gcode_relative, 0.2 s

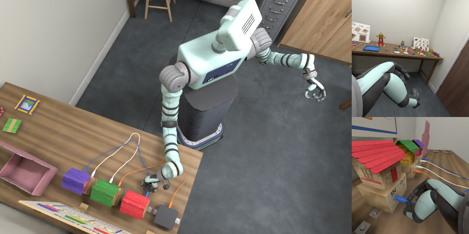R 424 -562 34, 51 -48 -72, -73 -68 -6, 0, tips 13 30 90, 16 44 92, 6 38 53. L 419 378 201, 60 -60 -53, -71 -71 0, 17, tips 14 -19 90, 14 -60 92, 5 -37 63. Base. Camera 560 -477 1210, -34 18 -92, 45 89 0

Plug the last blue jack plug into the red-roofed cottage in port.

T1 G91 G1 X2.4 Y-1.8 Z0.0 A0.0 B0.0 C0.0 S0.4
T2 G91 G1 X0.0 Y0.0 Z0.0 A0.0 B0.0 C0.0 S17.3
